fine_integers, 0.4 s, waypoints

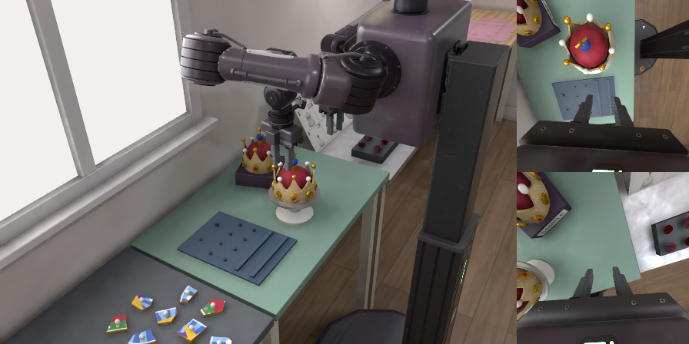R 351 -263 182, 0 0 -100, -26 -97 0, 36. L 324 111 256, 0 0 -100, -98 19 0, 36. Base. Camera -296 1084 966, 49 -68 -54, -83 -56 -5
35083,-26254,18157,31139,-4085,-23,3561,32436,11134,25578,20016,-24183,64,3645,0,0,0

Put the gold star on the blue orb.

35102,-26367,18118,31143,-4084,-21,3561,30590,17674,21412,26685,-16622,-6,3644,-52,-6,3
